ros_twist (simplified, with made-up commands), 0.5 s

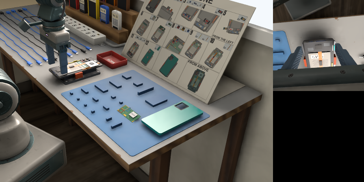R 323 41 50, 0 0 -100, 30 95 0, 74. Camera -329 -668 509, 73 46 -50, 55 -84 3

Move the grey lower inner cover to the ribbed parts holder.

twist: {linear: {x: 0.002, y: 0.001, z: -0.025}, angular: {x: 0.00, y: 0.00, z: 0.00}}
gripper: {position: 0.074}
